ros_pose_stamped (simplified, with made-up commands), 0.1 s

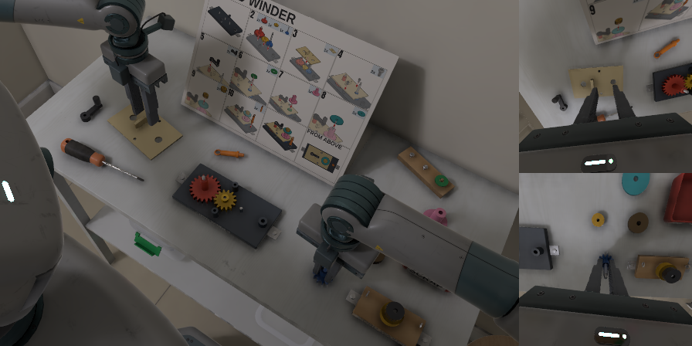R 411 -161 27, 0 0 -100, -9 -100 0, 15. L 488 329 76, -5 -1 -100, -10 -99 1, 36. Base. Camera 79 -204 850, 46 27 -85, 54 -84 3
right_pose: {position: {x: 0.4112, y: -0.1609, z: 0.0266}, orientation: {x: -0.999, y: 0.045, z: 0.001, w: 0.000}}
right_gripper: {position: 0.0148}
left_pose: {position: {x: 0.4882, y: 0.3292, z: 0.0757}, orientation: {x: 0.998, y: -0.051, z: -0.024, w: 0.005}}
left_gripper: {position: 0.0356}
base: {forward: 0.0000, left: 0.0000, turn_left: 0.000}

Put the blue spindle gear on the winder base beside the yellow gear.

right_pose: {position: {x: 0.4114, y: -0.1610, z: 0.0266}, orientation: {x: -0.999, y: 0.045, z: 0.001, w: 0.000}}
right_gripper: {position: 0.0003}
left_pose: {position: {x: 0.4958, y: 0.3657, z: 0.0415}, orientation: {x: 0.996, y: -0.090, z: 0.002, w: 0.000}}
